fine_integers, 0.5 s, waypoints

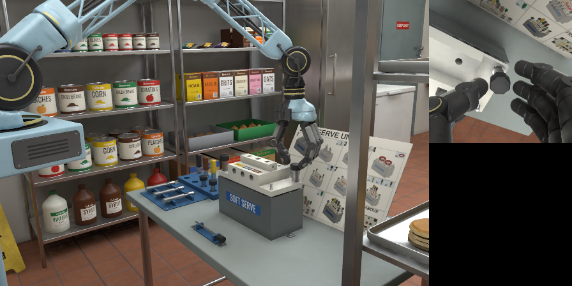R 720 -314 217, -2 -6 -100, 24 -97 5, 34, tips 0 -29 176, 30 27 178, 0 28 178, -30 27 178. Base. Camera -203 -892 527, 69 68 -23, 70 -72 -3
72029,-31395,21714,30619,3754,-467,3372,0,-2938,17574,3034,2671,17789,0,2764,17812,-3034,2688,17792,0,0,0

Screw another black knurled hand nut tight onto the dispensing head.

71929,-31544,21736,25171,17711,67,3395,0,-2954,17572,3034,2762,17788,0,2744,17818,-3034,2668,17780,2,0,-4
